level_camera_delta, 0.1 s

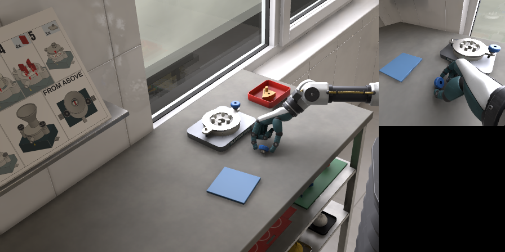R 163 953 1215, -25 78 -58, -92 0 39, 24, tips 15 19 124, 15 73 125, 6 44 74, -10 40 66, -21 39 60. Base. Camera 972, -4 57 82, 100 8 0

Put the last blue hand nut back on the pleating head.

R500500500500500500495t500504500i500495500m500500500r500500499l500500500 B500500500
